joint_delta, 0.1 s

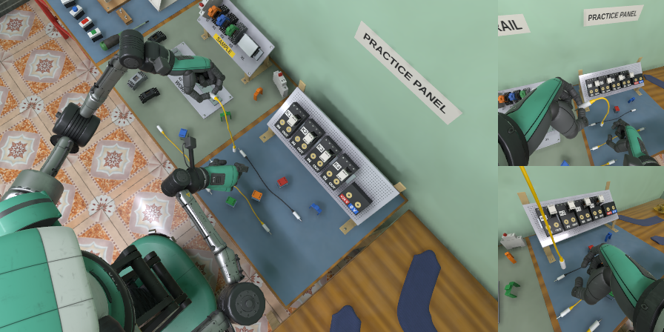R joints 79 9 -78 98 21 -104 137, 552 77 119, 45 35 -82, 62 -78 1, 11, tips 18 28 107, 18 66 107, 6 44 75, -10 40 66, -22 39 59. L joints 75 38 -23 92 70 -91 44, 593 180 329, -1 -57 -82, -100 1 0, 1, tips 17 -35 106, 19 -55 108, 7 -45 63, -10 -43 56, -22 -42 51. Torso joints 218. Base. Camera 382 -212 1125, 19 23 -95, 77 -64 0

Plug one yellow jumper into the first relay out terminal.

R500500500500500500500501t500500500i500500500m500500500r500500500l500500500 L500500500500500500500499t501497499i501503499m500500500r500500500l501501501 B500500500
